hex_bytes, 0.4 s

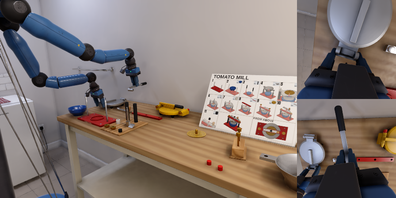R -102 223 1467, 14 97 22, 84 0 -55, 14. L -378 371 1511, 17 96 22, 77 1 -63, 64. Base. Camera 403, -1 22 98, 100 5 0

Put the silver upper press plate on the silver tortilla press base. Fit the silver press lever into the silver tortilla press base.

800800800800800800FFF75C7D47D180080080069C800800800
